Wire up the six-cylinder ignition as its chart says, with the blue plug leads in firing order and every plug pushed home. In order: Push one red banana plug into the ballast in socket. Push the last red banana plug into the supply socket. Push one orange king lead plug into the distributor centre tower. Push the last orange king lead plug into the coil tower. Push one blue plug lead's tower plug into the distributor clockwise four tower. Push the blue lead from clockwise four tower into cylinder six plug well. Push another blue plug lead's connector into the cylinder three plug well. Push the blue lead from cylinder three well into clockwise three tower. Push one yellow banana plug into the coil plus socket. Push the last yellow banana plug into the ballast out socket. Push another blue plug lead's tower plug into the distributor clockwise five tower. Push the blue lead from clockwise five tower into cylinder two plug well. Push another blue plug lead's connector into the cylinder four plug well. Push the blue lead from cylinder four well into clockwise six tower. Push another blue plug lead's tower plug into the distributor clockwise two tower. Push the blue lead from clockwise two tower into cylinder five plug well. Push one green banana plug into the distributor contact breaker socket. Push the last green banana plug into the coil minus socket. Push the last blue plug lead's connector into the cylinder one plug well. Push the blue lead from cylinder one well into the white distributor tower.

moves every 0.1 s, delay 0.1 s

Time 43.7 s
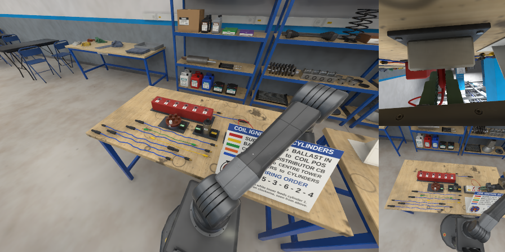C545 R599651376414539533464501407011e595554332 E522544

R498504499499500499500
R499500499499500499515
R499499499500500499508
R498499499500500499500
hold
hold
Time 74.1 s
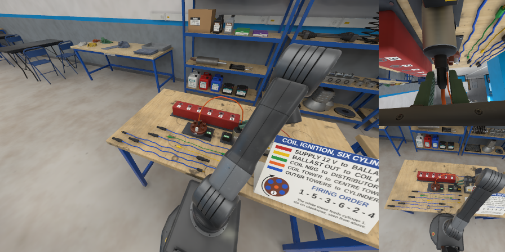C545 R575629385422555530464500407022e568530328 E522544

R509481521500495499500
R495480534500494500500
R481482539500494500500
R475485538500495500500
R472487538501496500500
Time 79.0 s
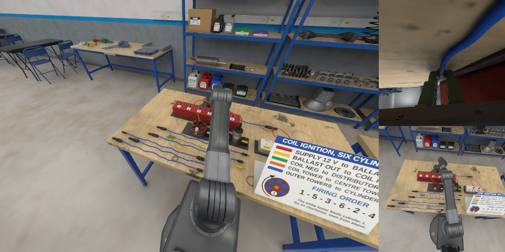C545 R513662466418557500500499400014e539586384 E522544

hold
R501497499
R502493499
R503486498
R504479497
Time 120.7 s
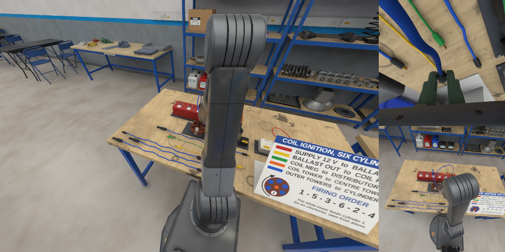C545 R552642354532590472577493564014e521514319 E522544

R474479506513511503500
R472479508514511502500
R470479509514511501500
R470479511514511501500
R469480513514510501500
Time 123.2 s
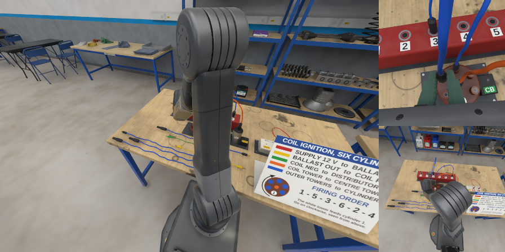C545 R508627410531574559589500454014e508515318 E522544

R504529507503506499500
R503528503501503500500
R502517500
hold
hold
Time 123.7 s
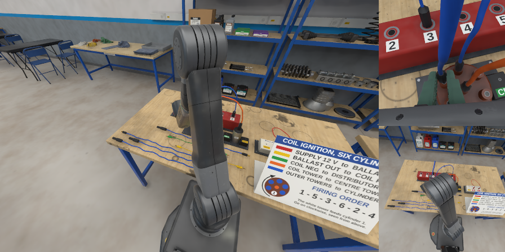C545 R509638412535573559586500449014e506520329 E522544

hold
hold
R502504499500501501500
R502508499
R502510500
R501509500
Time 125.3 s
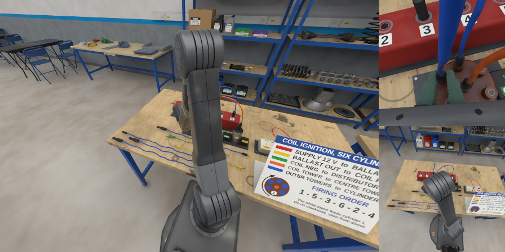C545 R510644413535572560586502448014e505523335 E522544

R501511499
R501508499
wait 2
R501504499499500501500
R501500499500500500514
R501499499500500500507
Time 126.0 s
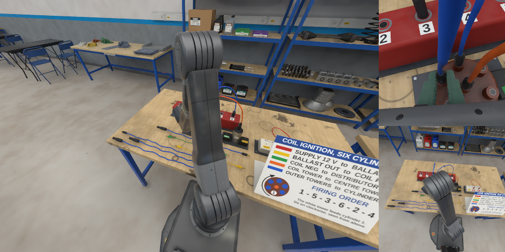C545 R510645412535572560586502448014e505524336 E522544

hold
hold
hold
hold
R500498498
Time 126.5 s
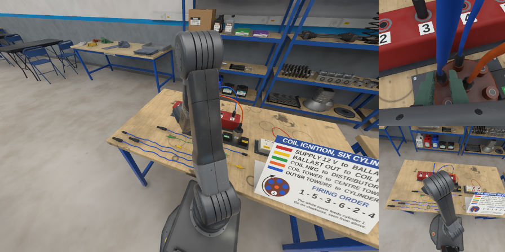C545 R510645412535572560586502448021e505524335 E522544

R497491492497497502500
R493485485494493503500
R493484480491491503500
R494486479490490502500
R496490479490490502500
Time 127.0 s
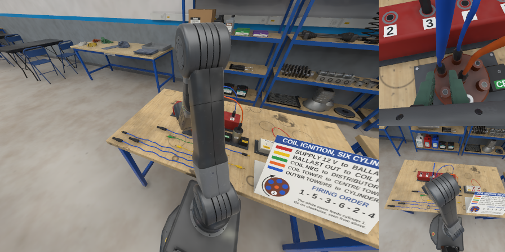C545 R507639406526579555591500458021e508517323 E522544

R499494479490491501500
R500497479490491499500
R501498477490490498500
R503500474488490497500
R505502471487490496500
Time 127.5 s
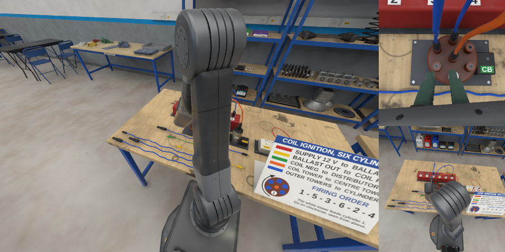C545 R507636394517588544597493476021e509513312 E522544

R506504470486489495500
R508504470485488494500
R511505470486489494500
R512506469486489493500
R514507469486489492500
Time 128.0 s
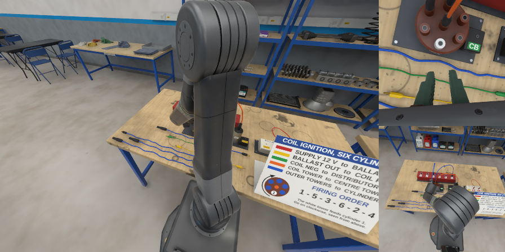C545 R511639378520595524598480500021e510512307 E522544

R516508470486489492500
R519508471486489493500
R520508471486489493500
R522507472486489494500
R523507474486489495506
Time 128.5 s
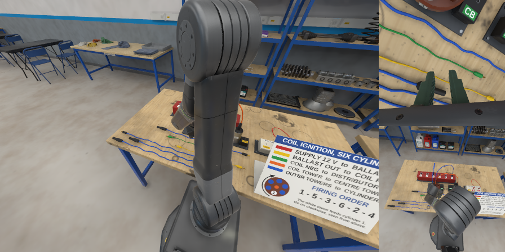C545 R521643362530595504591470528021e511512308 E522544

R524507476486489496500
R524506478485489496500
R524506481485490497500
R524505483485490498500
R523504485485489498500
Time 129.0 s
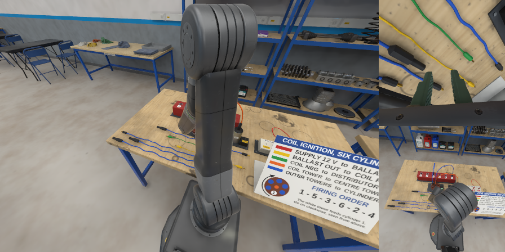C545 R534647350537592485581476553027e512514314 E522544

R522504487485489497500
R522503488485489496500
R521503490486488496500
R519503491486488495500
R518502492487488494500
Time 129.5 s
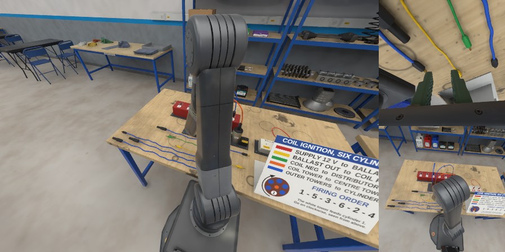C545 R546649344548583470566489575027e512518325 E522544

R516502494488488493500
R514502494489487492500
R511501496490487491500
R507501497492488491500
R504500498494490491500
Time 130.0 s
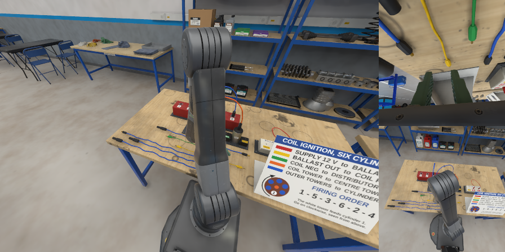C545 R553650341566567467545499589027e507524336 E522544

R502500499496492492500
R501500499498495496500
hold
hold
hold
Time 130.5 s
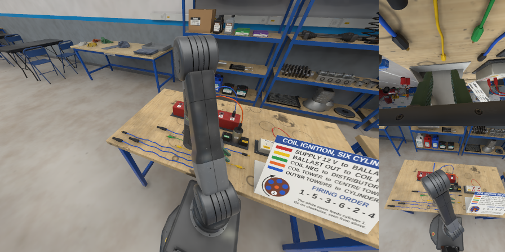C545 R554650341575559471536500593027e504526340 E522544

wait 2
R509506497
R518512494
R524516492
R526517492
R524517492
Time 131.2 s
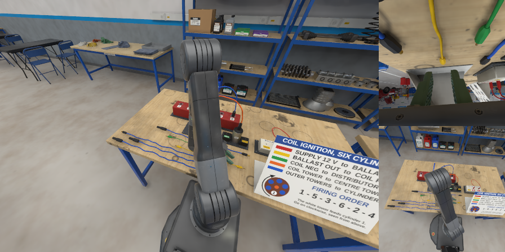C545 R562655339575559471536500593027e512532349 E522544

R521516492
R516512493
R511508494
R505504497
hold
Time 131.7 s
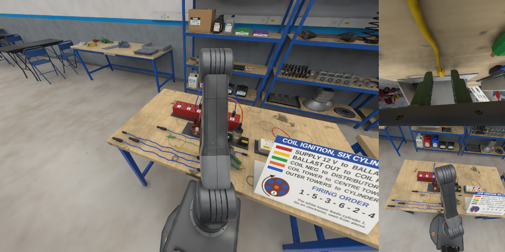C545 R571662336575559471536500593027e521538356 E522544

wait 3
R500500499500500500473
hold
hold
R500499499
hold
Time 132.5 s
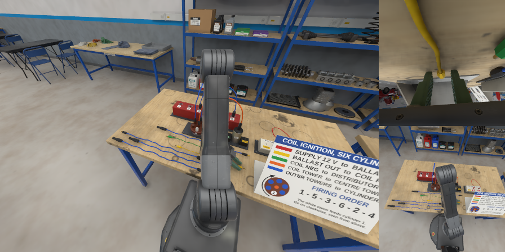C545 R571662336575559471536500593012e521538356 E522544

hold
hold
hold
R500498500
R499494500
R497487500
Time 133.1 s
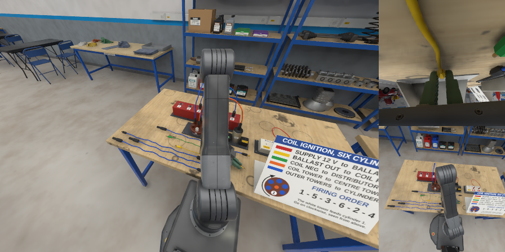C545 R570661336575559471536500593011e521536355 E522544

R495479501
R496481501
R498490500
R500498499500500500500
hold
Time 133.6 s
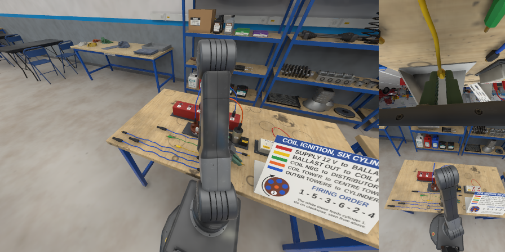C545 R569654336575559471536500593011e518530347 E522544

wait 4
R499500499
hold
R500500500
hold
R500498499501500501500
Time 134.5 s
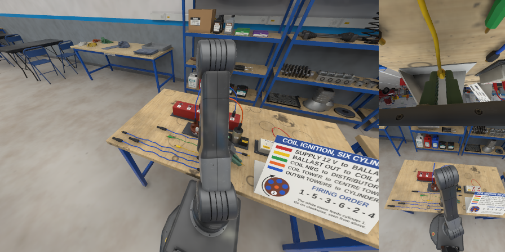C545 R569655336575559471536500593011e518530347 E522544

R501485500502500506500
R502472502504501511500
R503467504506502515500
R505468508506502516500
R508470513506502516500
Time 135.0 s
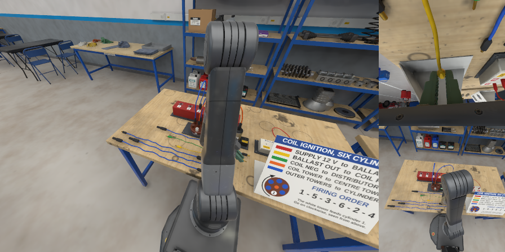C545 R570643338562574474538500593011e523514318 E522544

R510474517506502517500
R512478520506502517500
R513481521506502516500
R515485522506502516500
R516489524507502517500
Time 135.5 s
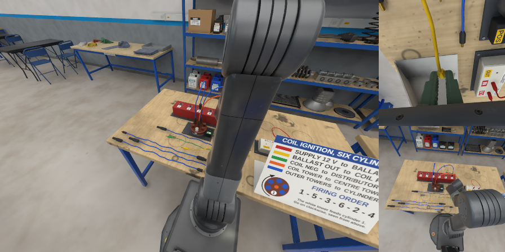C545 R576631349534592482541502591011e528510303 E522544

R516493524507502517500
R515496524508502516500
R515500524508503516500
R514502524508503516500
R513505523509502516500
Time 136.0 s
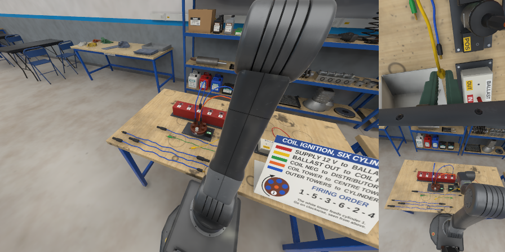C545 R584628362502600495545504589011e537513311 E522544

R511508522510502516500
R509511521510503516500
R507512520510503515500
R504514517510503515500
R502516515510503515500
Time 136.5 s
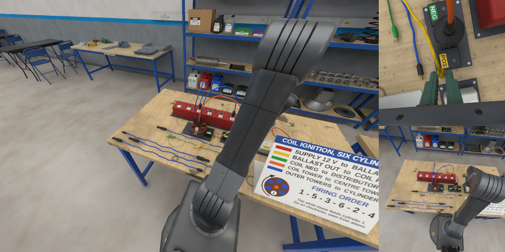C545 R589634374473595513548502588011e552520321 E522544

R501517512510502515500
R500518508509502514500
R499517504508502512500
R499515501506501510500
R499508500503501506500
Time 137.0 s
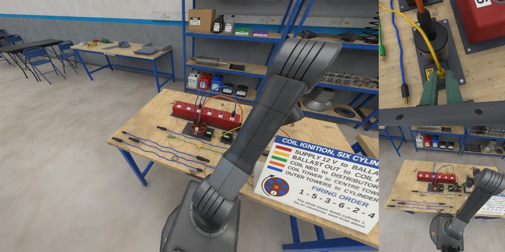C545 R589644379450582529551501586011e566528327 E522544

hold
R498499499
hold
hold
hold
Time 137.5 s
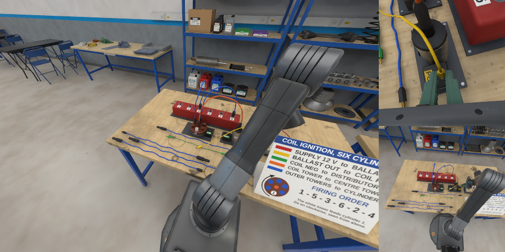C545 R589645379448580530552501586011e567529327 E522544

hold
R498499499
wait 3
R498504499501500500500
R498509499502500500500
R499510500502500500500
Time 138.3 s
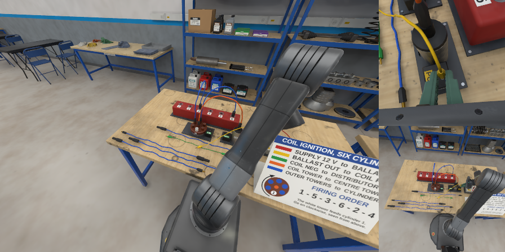C545 R589647379448579531552501586011e568530328 E522544

R499508500
R499504499
hold
R498501500
hold
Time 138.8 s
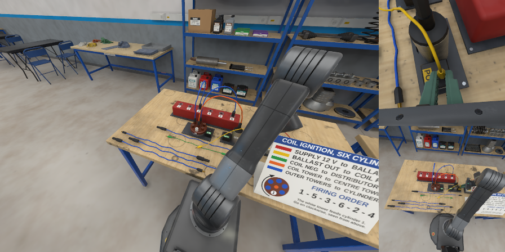C545 R589650379448579532551500586011e569531329 E522544

hold
R498505500
R498510500
R499512500
R499512500
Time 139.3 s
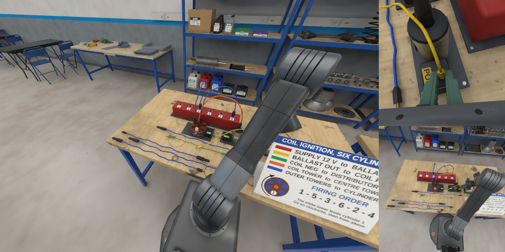C545 R589652379447579532551499586011e571532330 E522544

R498509500
R498509500
hold
hold
R498504500499500500500
R498500500500500500514
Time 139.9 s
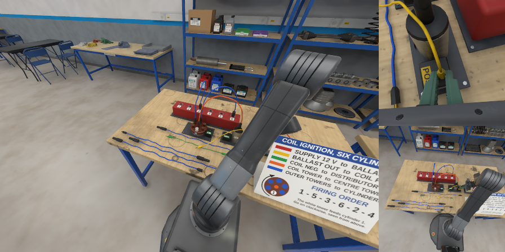C545 R590653379447578533552499586011e572533330 E522544

R498500500500500500508
hold
hold
hold
R499499499
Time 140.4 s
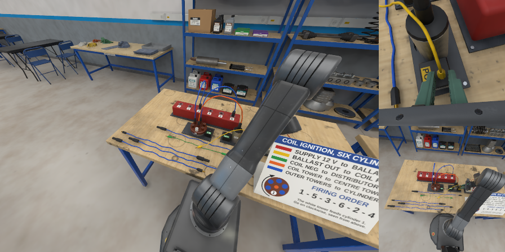C545 R589653379446578533552499586019e571533330 E522544

R501496498500500499500
R506486494499501497500
R512475491496503496500
R512467490494508495500
R510463490493513495500
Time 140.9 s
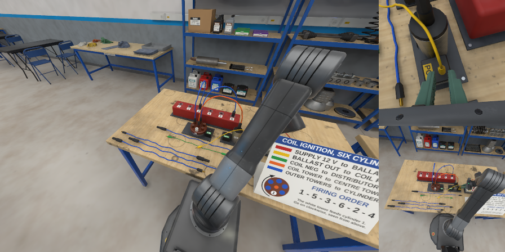C545 R593645377451581532555500584019e566527324 E522544

R506460490492515496500
R502460491491515498500
R498460492490515499500
R496460492490515500500
R494461492490514501500
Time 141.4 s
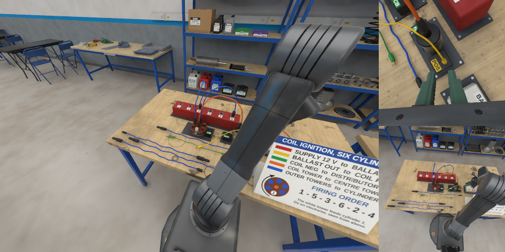C545 R595624372465589529576509564019e551516311 E522544

R492463491490514503500
R489464491490514504500
R487465492490514504500
R485467491490515505500
R483469491490515506500
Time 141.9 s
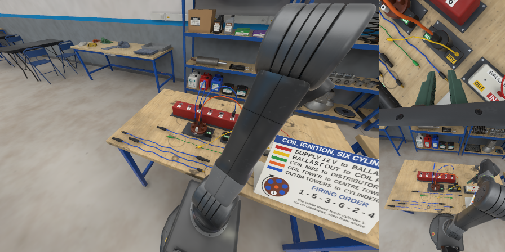C545 R590604367467592521589524538019e540512303 E522544

R482471491490514507500
R480474490491514508500
R479477490492514508500
R477479490492514508500
R475483490492515509500
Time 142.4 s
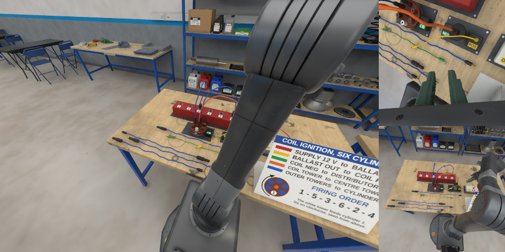C545 R580589362460590516592540507019e533510296 E522544

R473486489493515509500
R472490490493515508500
R471495490493516507500
R470500491493516506500
R469505492493516506500
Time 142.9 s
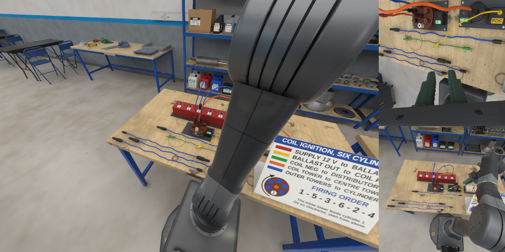C545 R565584357452586517582551474019e525508286 E522544

R469510493493516505500
R471515494492516504500
R472519496491516503500
R473523498491515502508
R475527500490515501500
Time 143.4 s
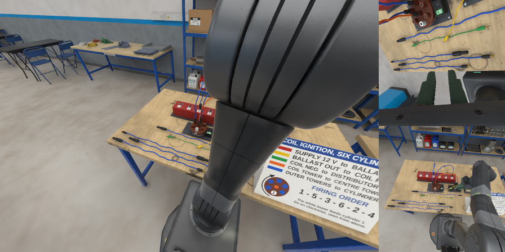C545 R549592354451585519565550443019e519508278 E522544

R477529501489515501500
R479531503489514502500
R482532504489513502500
R484533506488513502500
R485533508488513503500
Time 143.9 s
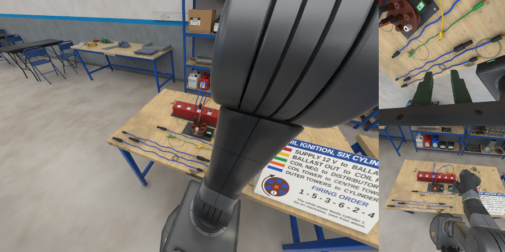C545 R537609355453587513545536419027e522508282 E522544

R487534509488513504500
R489534510488513505500
R491534511489513506500
R493534512489513506500
R495533513489513507500
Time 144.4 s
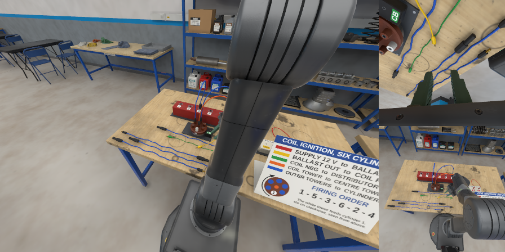C545 R531628360448585505521518404027e529511304 E522544

R496531514490512508500
R498530515491509510500
R499528515492505512500
R500519512495502512500
R501510506497500510500
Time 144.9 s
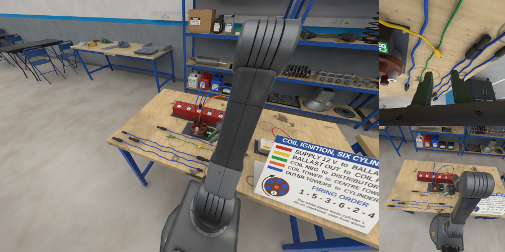C545 R529645368433575499503502400027e541521330 E522544

R500503501499500506500
hold
hold
hold
hold
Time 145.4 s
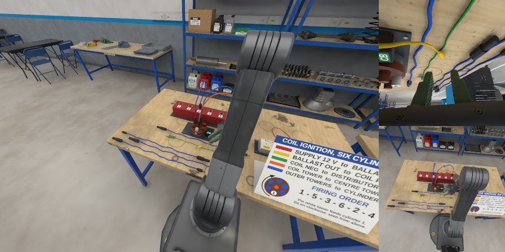C545 R529646369428569498503500400027e543524333 E522544

hold
hold
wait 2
R493508499500500498500
R485516499500500496500
R480522500500500495500
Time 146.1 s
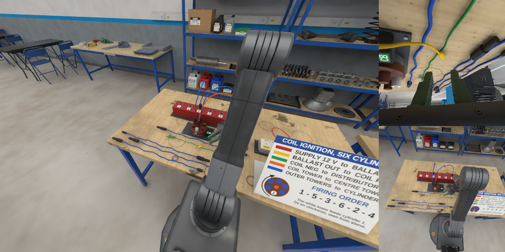C545 R527649369429571498503500400027e542524335 E522544

R479524500500500495500
R479523499
R481520499
R486515499
R491510499
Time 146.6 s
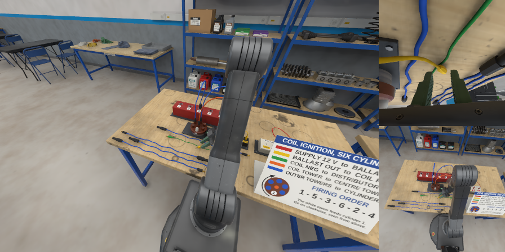C545 R517661369433574498503500400027e538529344 E522544

R495505499
R498501499
hold
hold
hold
